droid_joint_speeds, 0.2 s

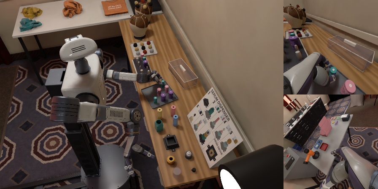R joints 2 144 -9 140 -94 81 49, 344 -495 433, 61 -61 -51, -79 -46 -41, 96, tips 15 -12 123, 21 106 124, 4 106 125, -13 107 122, -28 104 102. L joints -8 30 -8 107 -20 -64 123, 515 399 59, 67 -10 -73, -14 -99 0, 9, tips 15 -30 124, 16 -64 125, 6 -43 69, -10 -40 61, -21 -40 55. Torso joints 790. Base. Camera 375 -999 1439, -1 68 -74, 100 -3 -5

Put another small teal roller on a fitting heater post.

[0.00, 0.00, 0.00, 0.00, 0.00, 0.00, 0.00, 0.00, 0.000, 0.000, 0.000, 0.000, 0.000, 0.000, 0.000, 0.000, 0.000, 0.000, 0.000, 0.000, 0.000, 0.000, 0.000, 0.01, -0.03, 0.05, 0.13, -0.01, -0.21, -0.03, 1.00, 0.000, 0.000, 0.000, 0.000, 0.000, 0.000, 0.000, 0.000, -0.009, 0.000, 0.000, -0.009, 0.000, 0.001, -0.005, 0.000, 0.000, 0.000, 0.00]
